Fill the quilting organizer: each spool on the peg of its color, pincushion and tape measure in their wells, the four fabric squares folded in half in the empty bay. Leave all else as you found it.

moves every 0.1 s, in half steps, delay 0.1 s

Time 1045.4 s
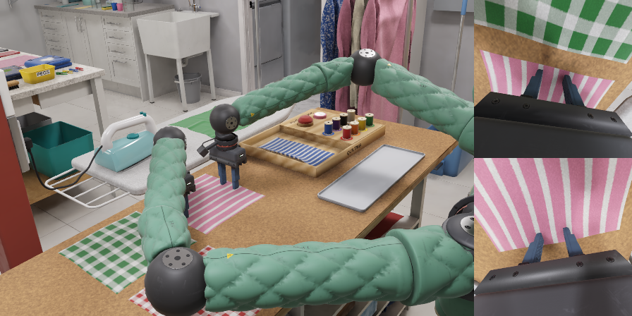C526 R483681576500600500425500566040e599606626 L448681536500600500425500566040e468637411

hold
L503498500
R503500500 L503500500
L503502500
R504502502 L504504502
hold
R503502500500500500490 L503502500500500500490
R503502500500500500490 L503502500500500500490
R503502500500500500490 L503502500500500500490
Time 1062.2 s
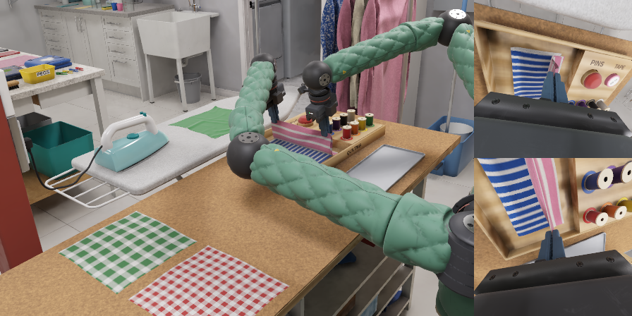C526 R563659614518596520567473569002e670582643 L525659650518596520567473569002e500629515

R485516481510500491500 L487518482512500489500
R485516481510500491500 L487516482510500491500
R487516482512500489500e436490486 L487518482510500488500
R487518482512500489500e434492484 L487516482512500489500
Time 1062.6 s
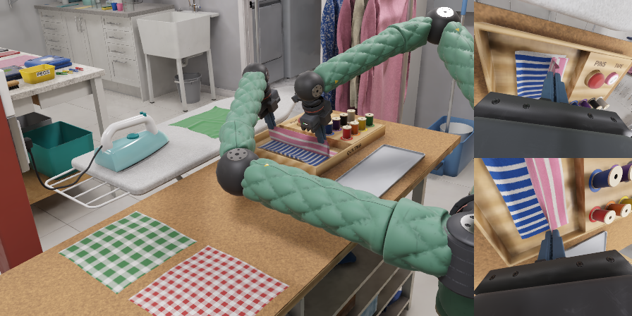C526 R560663611525593527564463567002e660579640 L522663647526593527564463567002e494636509

R487516482510500491500e437496484 L485518481512500489500
R487518482509500489500 L487516482510500491500
R487516482512500489500 L487516482510500491500
R487516482512500489500 L487516482512500489500
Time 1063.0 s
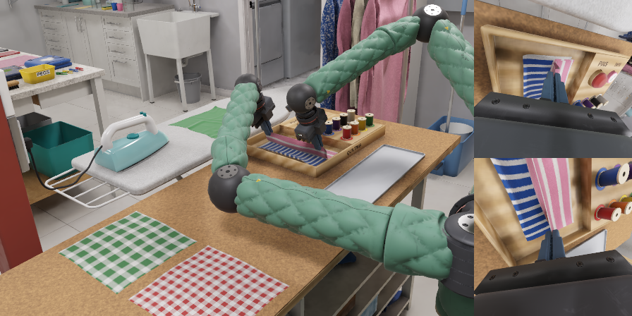C526 R557668608532588534561453564002e649576636 L519668644532588534561453564002e489644502

R485516481510500491500 L485518481512500489500
R485518481510500491500 L485516481512500489500
R487518482510500491500 L488516484510500491500e491540481
R488514484510500491500 L487516485509500489500e492538480
